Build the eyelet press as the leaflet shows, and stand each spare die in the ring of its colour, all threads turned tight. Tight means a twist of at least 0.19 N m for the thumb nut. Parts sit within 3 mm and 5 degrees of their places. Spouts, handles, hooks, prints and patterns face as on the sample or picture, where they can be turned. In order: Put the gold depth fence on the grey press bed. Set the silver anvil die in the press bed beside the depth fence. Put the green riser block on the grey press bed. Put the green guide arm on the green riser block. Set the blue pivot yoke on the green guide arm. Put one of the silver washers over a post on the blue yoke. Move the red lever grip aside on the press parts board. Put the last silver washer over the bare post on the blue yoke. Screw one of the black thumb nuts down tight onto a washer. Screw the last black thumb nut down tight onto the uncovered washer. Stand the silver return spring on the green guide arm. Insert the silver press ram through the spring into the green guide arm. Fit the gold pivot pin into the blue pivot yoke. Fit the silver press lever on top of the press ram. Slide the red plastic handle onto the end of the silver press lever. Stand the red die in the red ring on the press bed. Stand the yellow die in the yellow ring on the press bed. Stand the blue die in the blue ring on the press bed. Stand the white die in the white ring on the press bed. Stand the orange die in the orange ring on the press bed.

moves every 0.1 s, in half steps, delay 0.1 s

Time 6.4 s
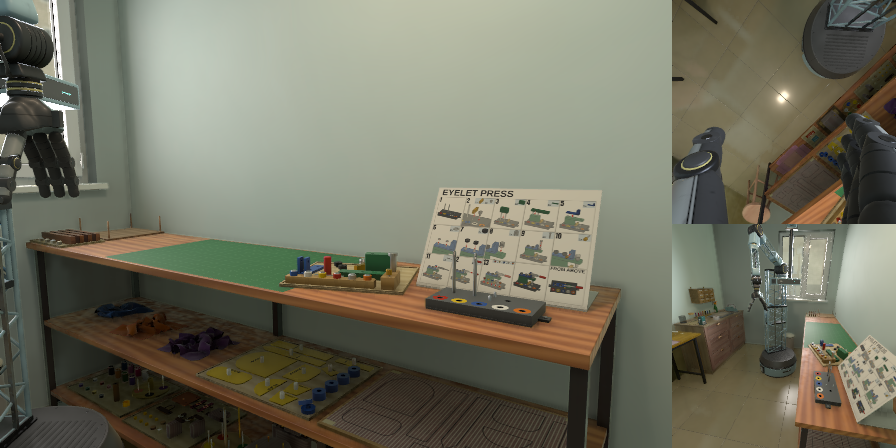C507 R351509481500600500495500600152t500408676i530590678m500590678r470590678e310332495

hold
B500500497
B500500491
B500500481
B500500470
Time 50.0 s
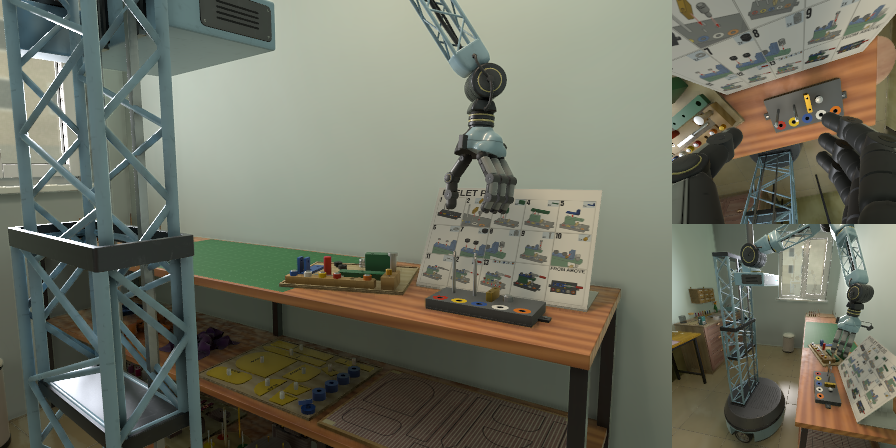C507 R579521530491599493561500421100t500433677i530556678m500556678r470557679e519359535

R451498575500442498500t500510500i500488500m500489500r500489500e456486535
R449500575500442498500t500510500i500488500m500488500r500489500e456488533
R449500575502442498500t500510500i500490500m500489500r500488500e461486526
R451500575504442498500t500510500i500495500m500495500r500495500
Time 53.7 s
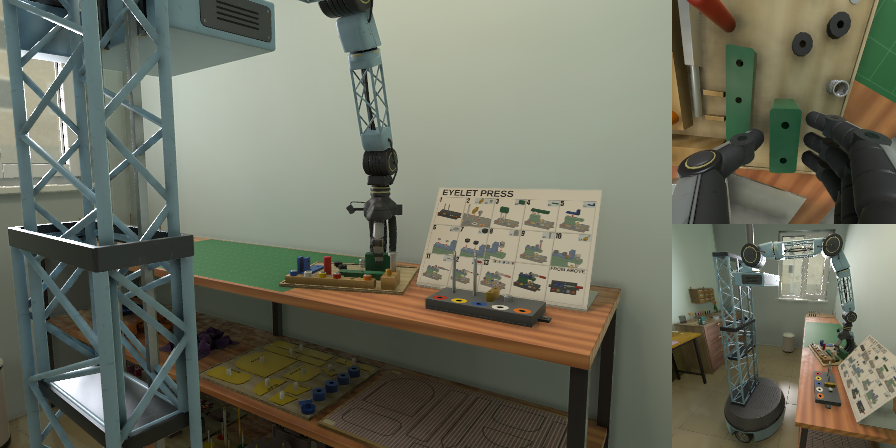C507 R531566598500600503521497598052t500461676i530537678m500537678r470537678e507391556

Rt500505500i500495500m500495500r500495500
R500502500t500505500i500495500m500495500r500495500
R500502500t500505500i500495500m500495500r500495500
Rt500505500i500495500m500495500r500495500
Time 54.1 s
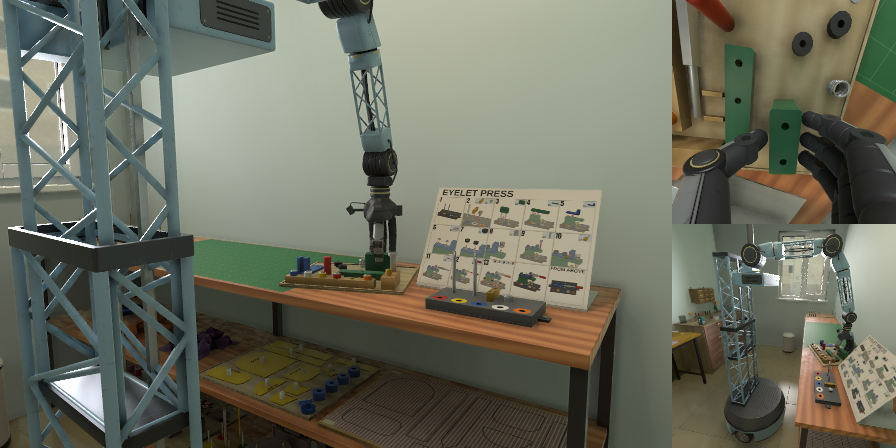C507 R531566598501600503521497598040t500467676i530531678m500531678r470531678e507391556

Rt500505500i500495500m500496500r500495500
Rt500501500i500495500m500495500r500495500
Rt500508497i500497499m500497499r500497499
Rt500520493i500491497m500491497r500491497
R500498500t500532487i500485495m500485495r500485495
R500490500t500532486i500484495m500484495r500484495
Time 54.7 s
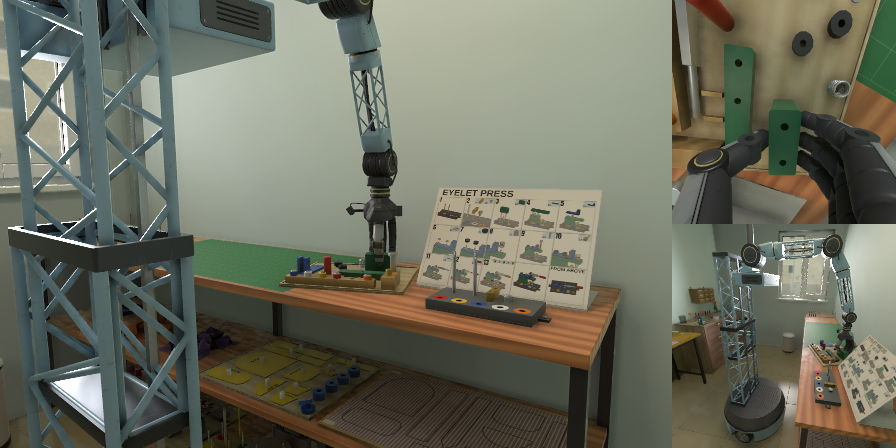C507 R531567598501600503521497598031t500472676i530526678m500526678r470526678e507391556

R500476500t500532486i500483495m500483495r500483495
R502452500i500483494
R502424500r500483494
R500404500
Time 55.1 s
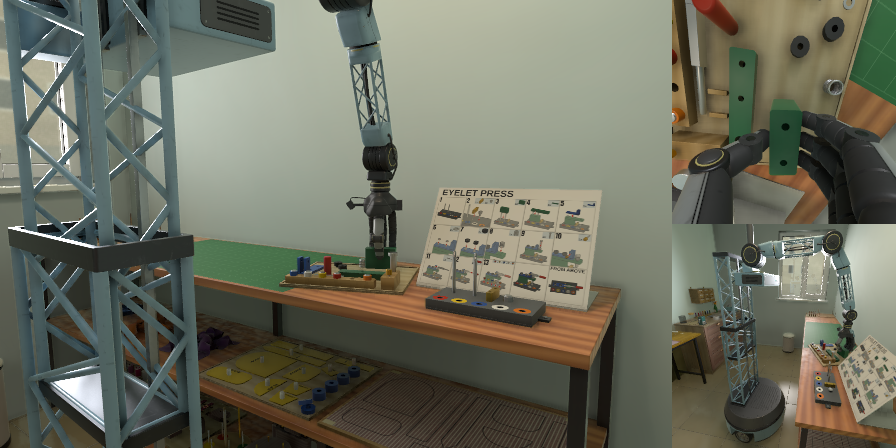C507 R531558598501600503521497598030t500472675i530526678m500526678r470526678e506383555

R500396496
R508404485500502502500
R518418466500506502500
R533440441500510502500
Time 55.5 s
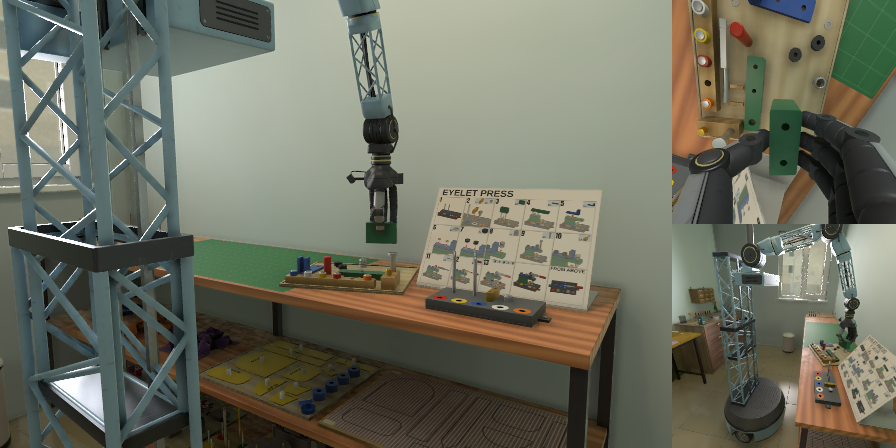C507 R533539595501600504523496597030t500472675i530526678m500526678r470526678e506365550

R544462421498512500500
R554478404498514500500
R559488394500516502500
R564490389500518502500
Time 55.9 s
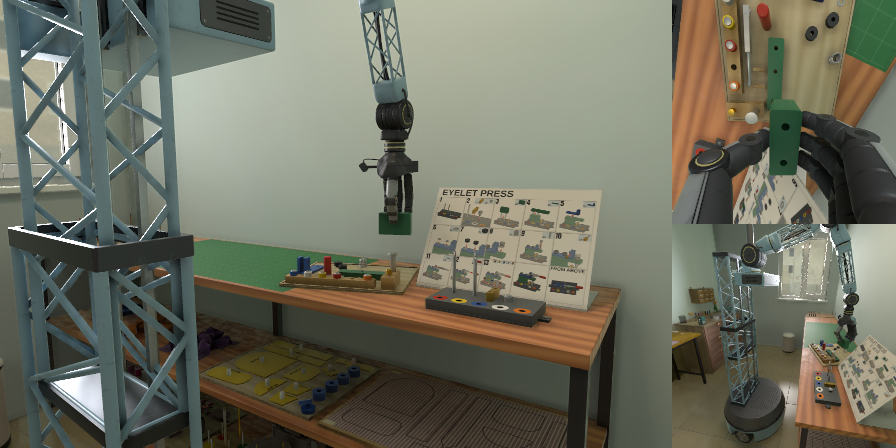C507 R544534577501600503533497594030t500472675i530526678m500526678r470526678e515358538

R562490386498516500500
R559488392498516500500
R559488392500516500500
R562490388500518500500
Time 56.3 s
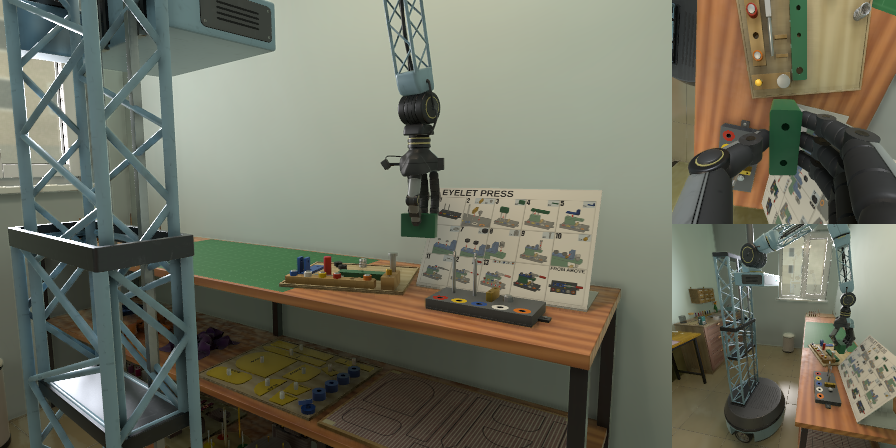C507 R556532554501600503544497590030t500472675i530526678m500526678r470526678e526354524

R562492388498518502500
R559492394498516502500
R554494402500514500500
R544500415500512500500
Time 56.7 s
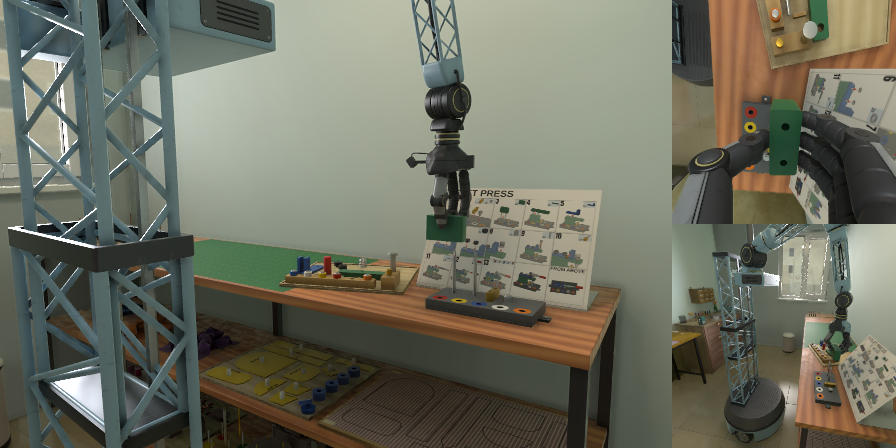C507 R569531531501600502554498584030t500472675i530526678m500526678r470526678e536353507

R534506436500510500500
R520510466
R508508487498502498500
R502504496
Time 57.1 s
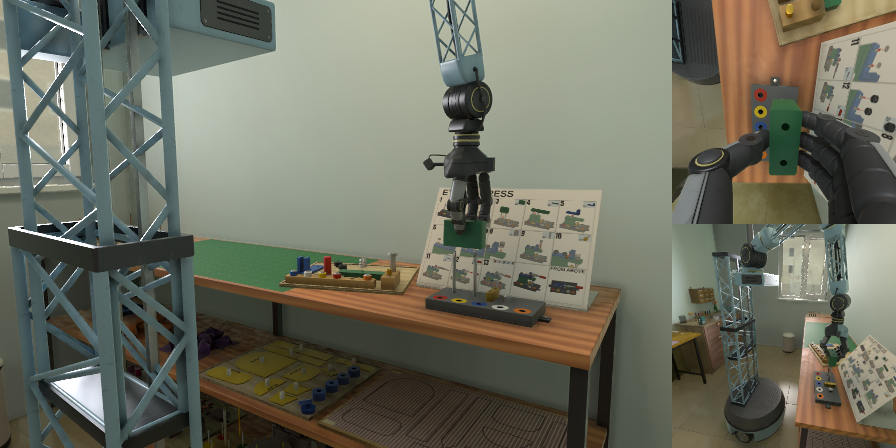C507 R574534522500600503558498581030t500472675i530526678m500526678r470526678e540355500

hold
hold
hold
R498496500
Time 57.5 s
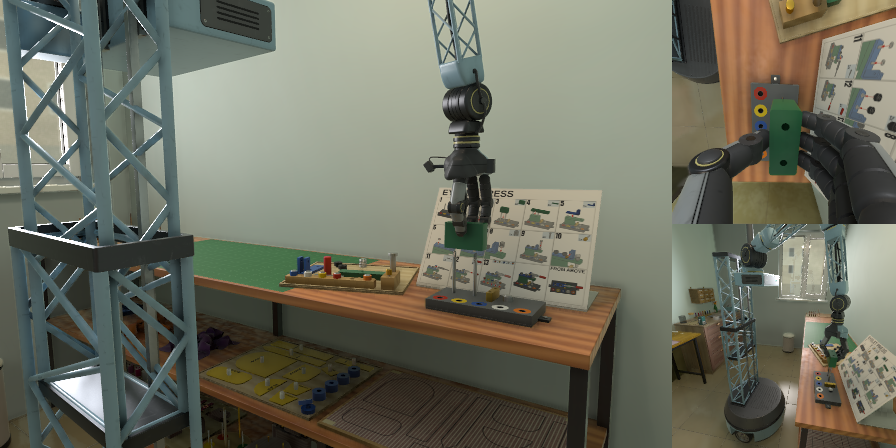C507 R574534522501600502558498581030t500472675i530526678m500526678r470526678e540355502

R496500500502502500500
R496504498504502498500
R496506498
R498508500
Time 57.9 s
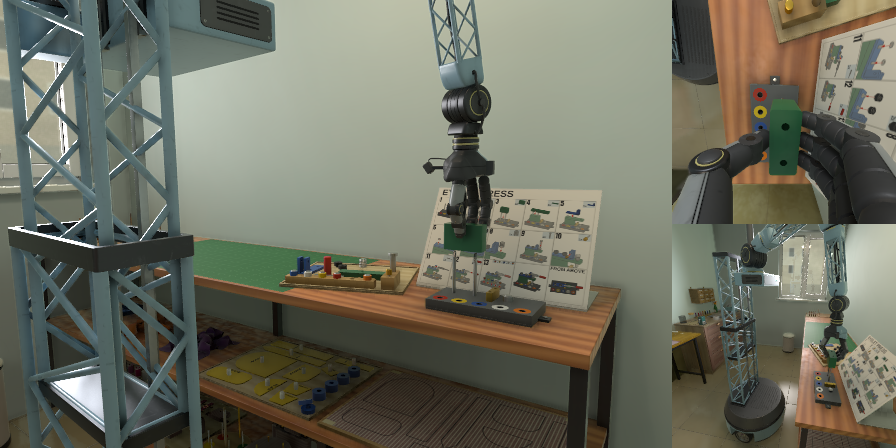C507 R574535522502600503559496581030t500472675i530526678m500526678r470526678e540356500

R500508502
R500508500
R498506500
R498502500
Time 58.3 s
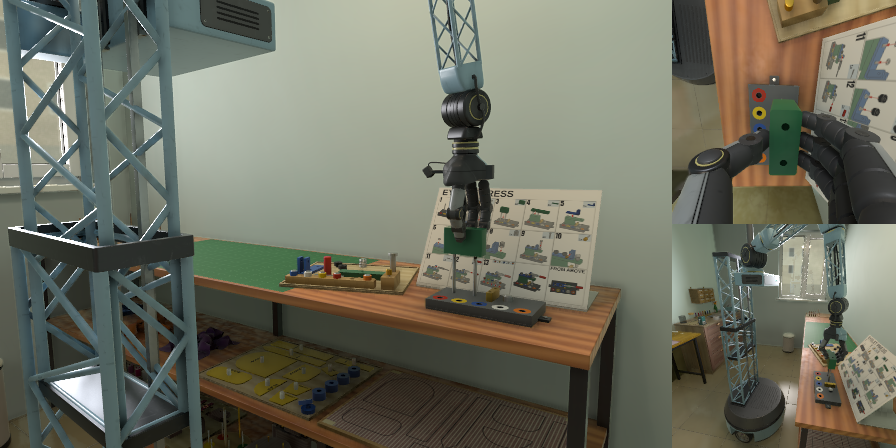C507 R574538522502600504559496581030t500472675i530526678m500526678r470526678e541358500

hold
hold
R498504500
R498514500
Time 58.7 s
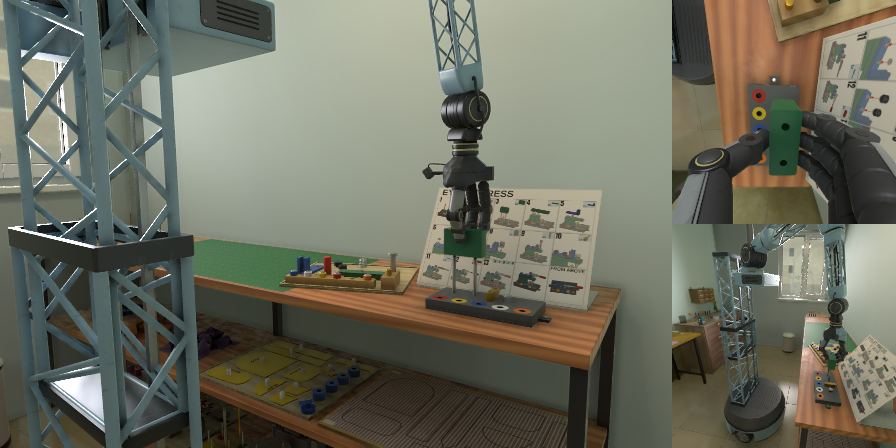C507 R574538522502600504559496581030t500472675i530526678m500526678r470526678e541359501

R498532500
R500544500
R498568500
R500568500
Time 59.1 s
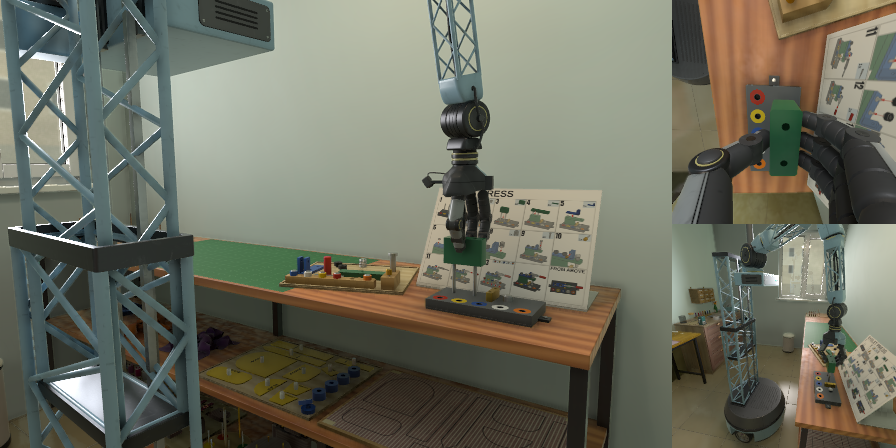C507 R574548522502600504559496581030t500473675i530526678m500526678r470526678e544367502

R498556500
R498546500
R500538500
R500528500
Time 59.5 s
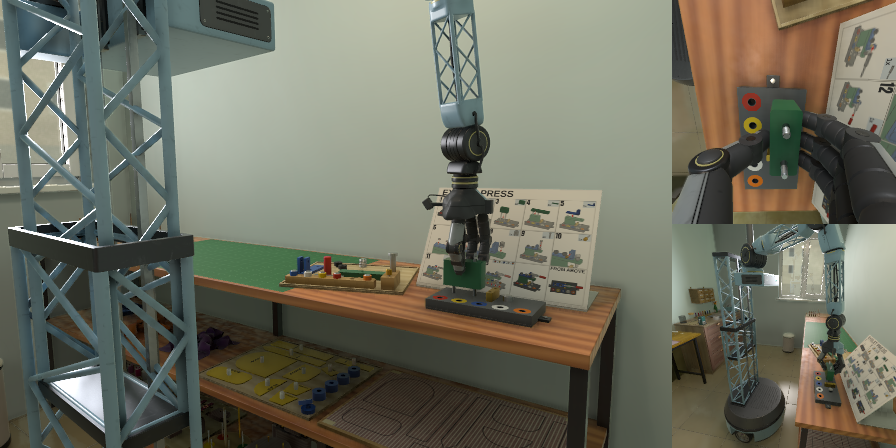C507 R574559522502600504559496581030t500473675i530526678m500526678r470526678e546378503

R498514500
R498504500
hold
hold
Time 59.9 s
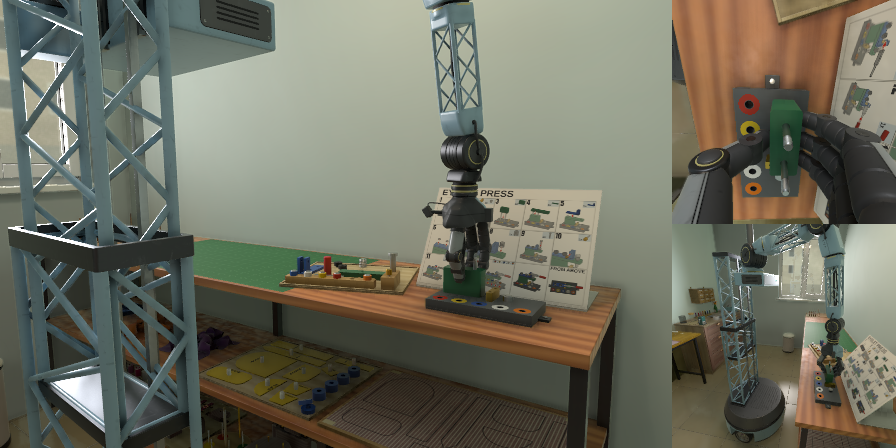C507 R574562522502600504559496581030t500473675i530526678m500526678r470526678e547380503

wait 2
R500498500t500516495i500491498m500491498r500491498
Rt500499500i500499500m500499500r500499500
Ri500501500m500501500r500501500
hold
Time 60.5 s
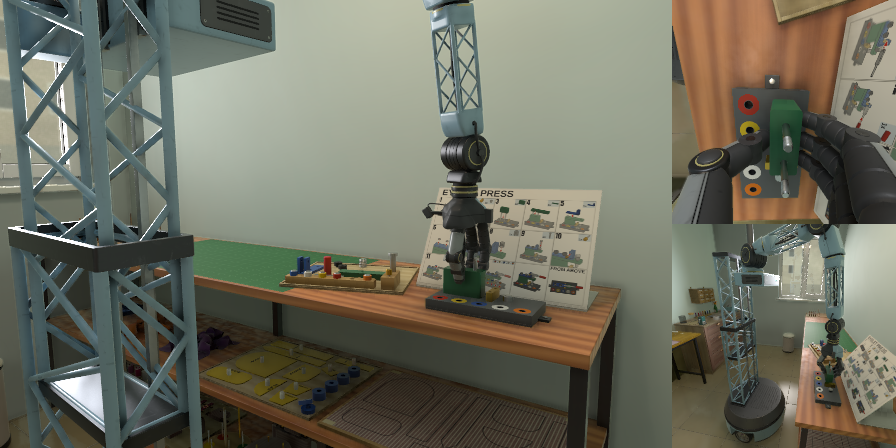C507 R574562522502600504559496581033t500471676i530527678m500527678r470527678e547380503

Rt500501500i500501500m500501500r500501500
Rt500500499i500501500m500501500r500501500
Rt500496500i500505500m500505500r500505500
Rt500495500
Rt500495500
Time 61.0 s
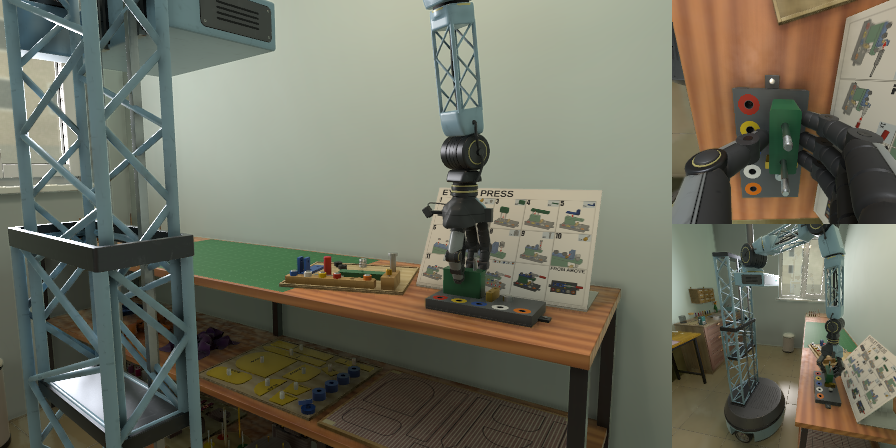C507 R574562522502600504559496581039t500468676i530530678m500530679r470531678e547380503

Rt500497500
R498498500i500501500
R498490500
R498482500
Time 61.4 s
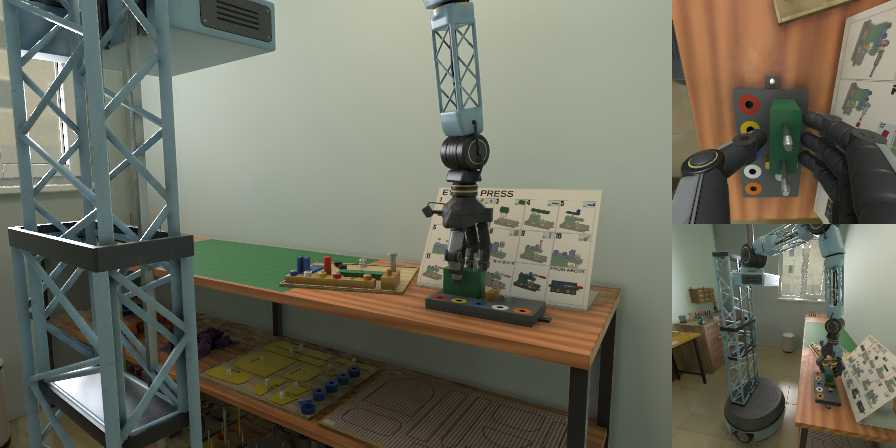C507 R573561522502600504559496581045t500465676i530533678m500533679r470533678e547379503

R495468505500498500500
R486458512t500499500i500502500m500502500r500502500
R468452532500494500500t500496500i500504500m500504500r500504500
R449454554500492500500
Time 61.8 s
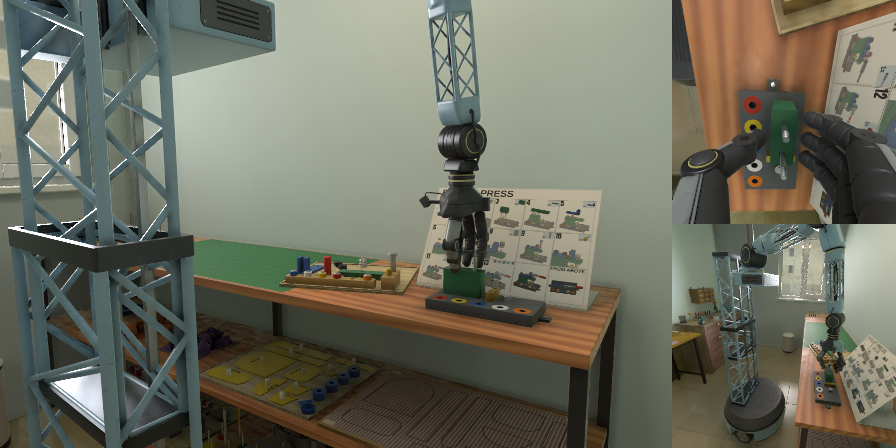C507 R571554523502600504558496581046t500464676i530534678m500534679r470534678e545374504

R430466578498490502500
R418478593498488502500
R416488601500486500500
R416496601500486500500
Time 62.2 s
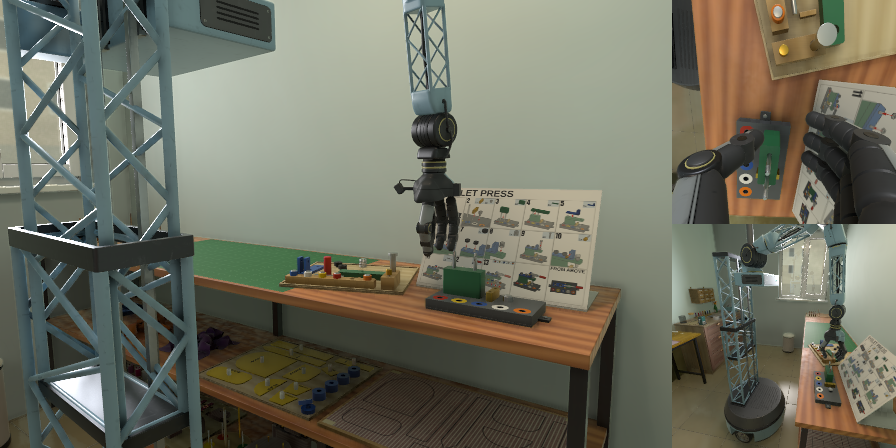C507 R557548540501600504551496586052t500461676i530537678m500537679r470537678e536366517

R416500601500486500500
R414502601500486500500
R416508599500486500500
R418518595500486500500
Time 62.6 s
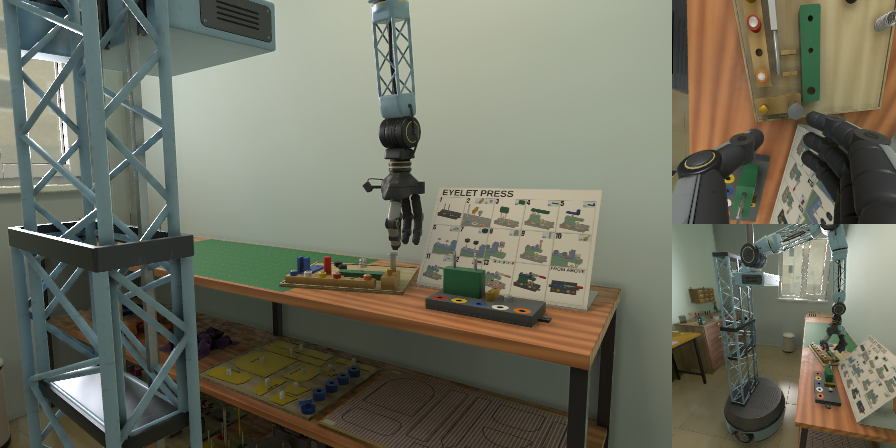C507 R537548564501600504541496591052t500461676i530537678m500537679r470537678e518366540

R425538590500486502500
R432554581500486502500
R449564560500490500500
R465562540500494498500
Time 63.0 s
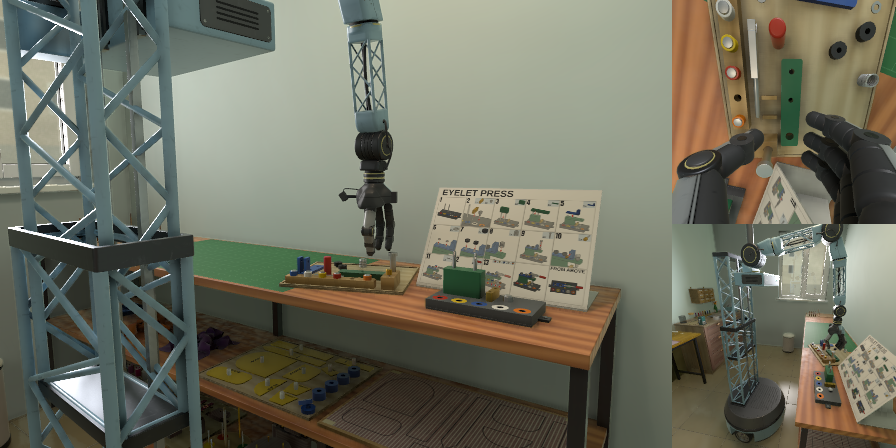C507 R523558581500600503532497595052t500461676i530537678m500537679r470537678e507377553

R482548520
R495532507502498500500
R500516500
hold
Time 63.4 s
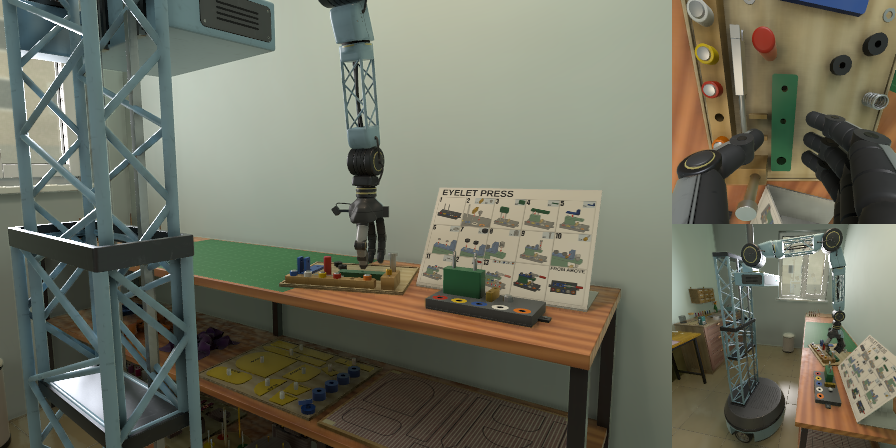C507 R520566583501600503531497595052t500461676i530537678m500537679r470537678e505384556

hold
R500504500
R502508498
R500516498
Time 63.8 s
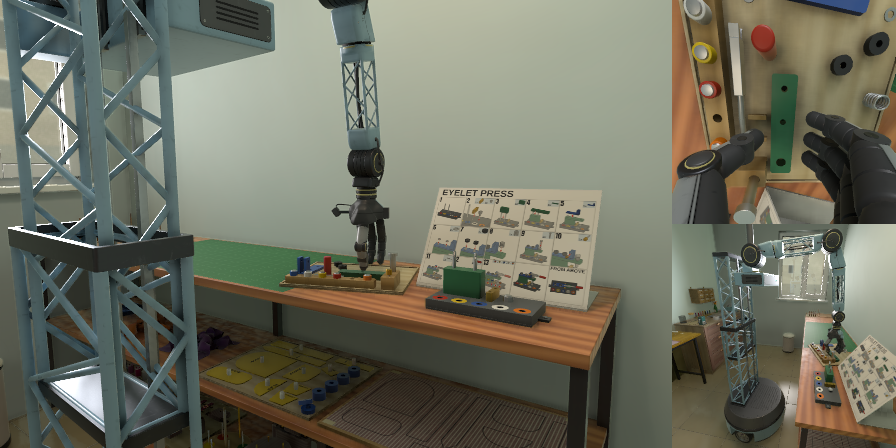C507 R520567583500600503531497595052t500461676i530537678m500537679r470537678e505385556

R500524498
R498528500
R500524500
R500518500
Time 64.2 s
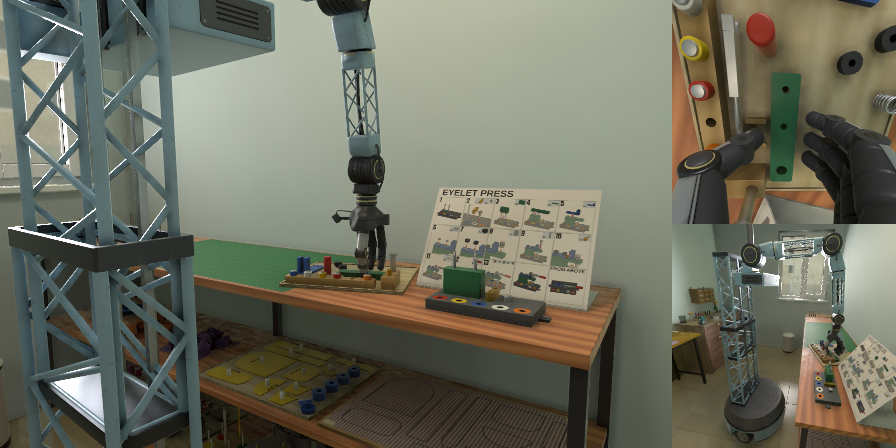C507 R520572583500600503531497595052t500461676i530537678m500537679r470537678e506390557

R500510500t500501501i500498500m500497500r500498500
R500504500t500505501i500494500m500494500r500495500
R500502500t500505500r500495500
R500502500t500506500i500494500m500494500r500495500
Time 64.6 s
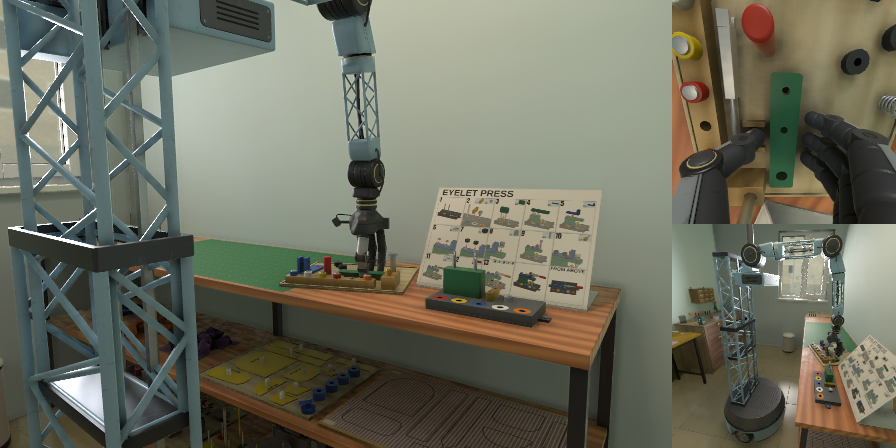C507 R520574583500600503531497595047t500463676i530534678m500533679r470534678e506392557

R500504500t500506500i500494500m500494500r500495500
Rt500506500i500494500m500494500r500495500
Rt500506500i500494500m500494500r500495500
Rt500506500i500494500m500498500r500495500
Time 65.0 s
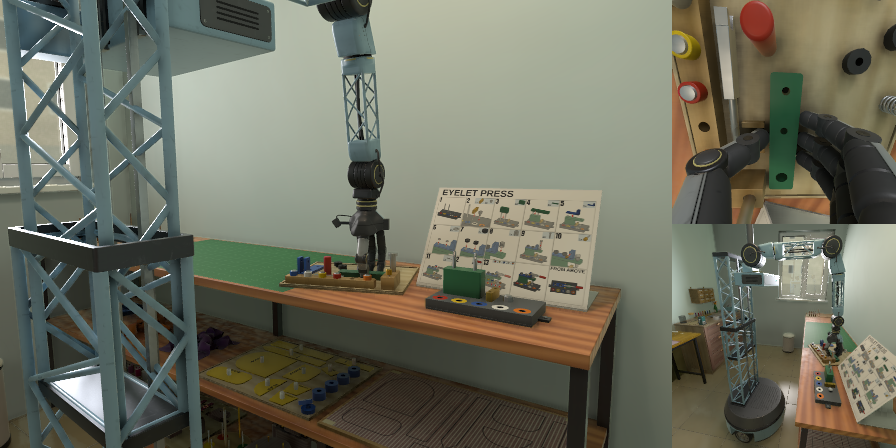C507 R520574583500600503531497595034t500469676i530527678m500527679r470528678e506392557

Rt500501500i500499500r500495500
R500502500t500507498i500496499m500495498r500497499
Rt500519493i500490496m500488496r500491497
R500500500t500531487i500484494m500483494r500486495
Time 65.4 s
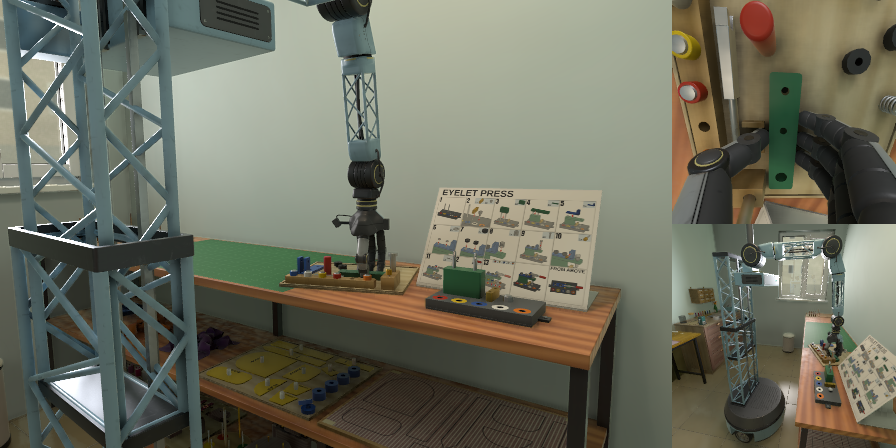C507 R520574583500600503531497595032t500470676i530525678m500525678r470526678e506392557

R502494500t500534485i500482494m500481494r500484495
R502484502r500484495
R502462504t500532486
R501442506r500484494
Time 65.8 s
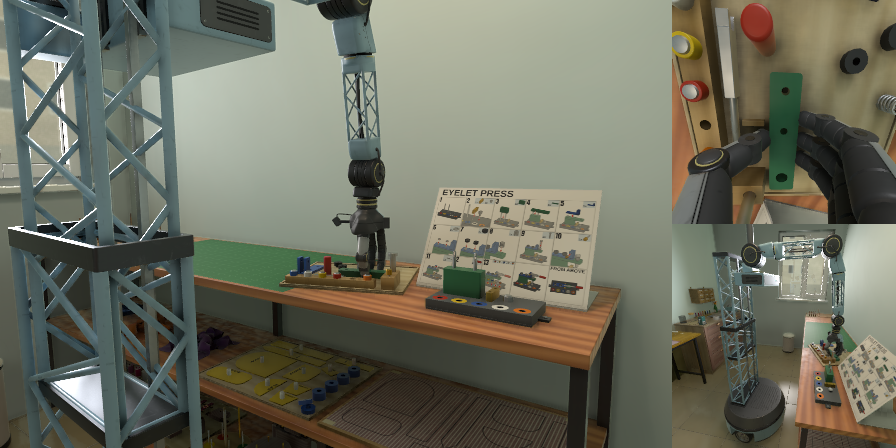C507 R520572583500600503531497595030t500472676i530525678m500525678r470525678e506391557

R503420506i500482494
R506406503
R513398491500502500500
R523400475500504500500
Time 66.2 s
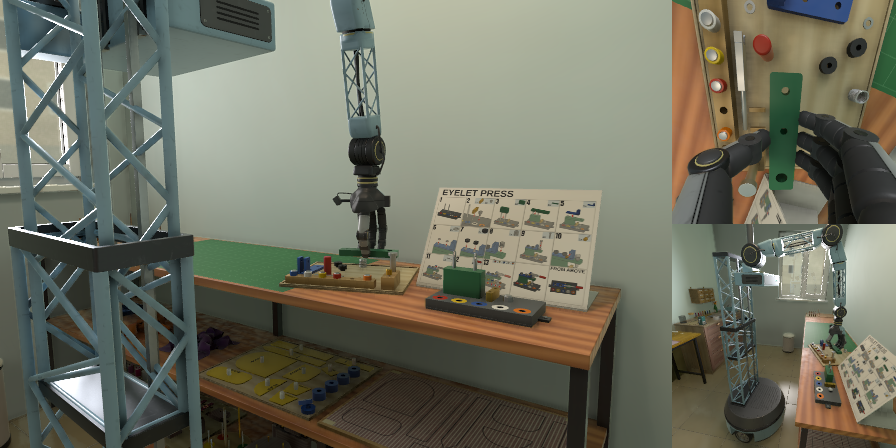C507 R522553584501600504531496595030t500471676i530525678m500525678r470525678e504372553

R540408454498508500500
R556420436498510502500
R570440420500512502500e548444433
R581458409500512502500e559462428
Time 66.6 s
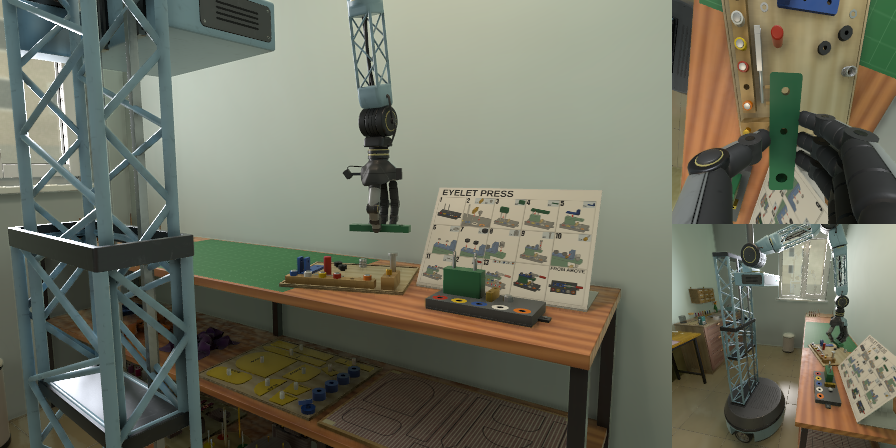C507 R533536572501600504537496593030t500471676i530525678m500525678r470525678e511356542

R586476403500512500500e565480425
R588490402500512500500
R589498398500514500500
R591498396498514500500
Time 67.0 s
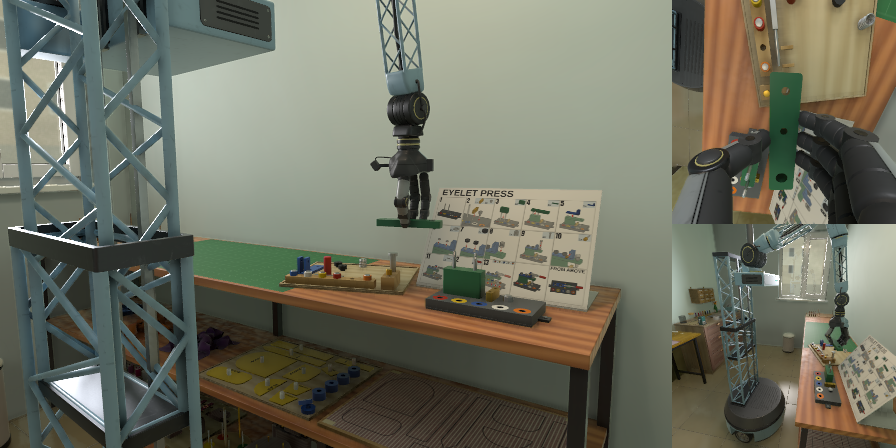C507 R551533551501600504546496589030t500471676i530525678m500525678r470525678e525353525

R591500398498514500500
R588502400500512500500
R586510401500512500500
R582518405500512500500
